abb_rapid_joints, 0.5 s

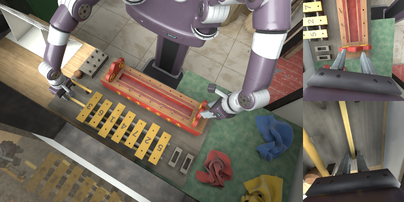R joints 8 71 11 53 1 39 81, 608 -263 806, 10 0 -99, 99 0 10, 23. L joints 36 26 17 96 17 52 28, 393 369 995, 0 -27 -96, -97 24 -7, 45. Torso joints 731. Base. Camera 716 249 1675, -33 -14 -93, -50 87 5
T_ROB_R: MoveAbsJ [8.2,70.6,11.1,53.2,1.4,39.3,80.7], vmax, fine, tool0;
T_ROB_R: g_MoveTo 22.6;
T_ROB_L: MoveAbsJ [36.1,25.7,17.0,95.7,16.5,52.0,27.7], vmax, fine, tool0;
T_ROB_L: g_MoveTo 44.7;
Set_torso [731.0];
Set_base [0.0,0.0,0.0];

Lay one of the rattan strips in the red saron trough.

T_ROB_R: MoveAbsJ [5.9,67.9,13.1,56.2,1.5,35.1,82.9], vmax, fine, tool0;
T_ROB_R: g_MoveTo 22.8;
Set_base [-0.1,0.1,0.0];
